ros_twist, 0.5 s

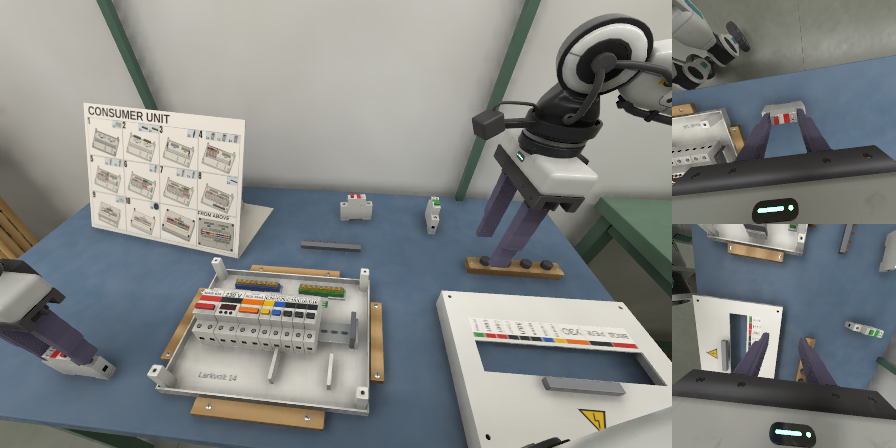R 359 -354 163, 0 0 -100, 92 -39 0, 55. L 436 304 65, 0 0 -100, 40 92 1, 48. Base. Camera 150 -25 473, 71 -23 -67, -30 -95 0

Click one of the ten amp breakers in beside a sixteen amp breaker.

right_twist: {linear: {x: 0.000, y: 0.000, z: 0.000}, angular: {x: 0.00, y: 0.00, z: 0.00}}
right_gripper: {position: 0.055}
left_twist: {linear: {x: 0.000, y: 0.000, z: 0.023}, angular: {x: 0.00, y: 0.00, z: 0.00}}
left_gripper: {position: 0.035}
cmd_vel: {linear: {x: 0.000, y: 0.000}, angular: {z: 0.000}}
